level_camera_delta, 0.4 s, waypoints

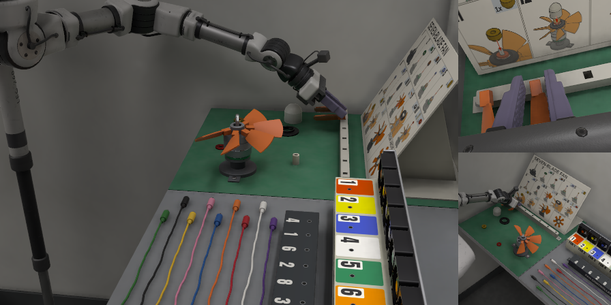R 277 562 1462, 76 63 -12, -16 1 -99, 23. Base. Camera 1437, -1 42 91, 100 1 0

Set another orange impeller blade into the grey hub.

R500500500500500500477 B500500500
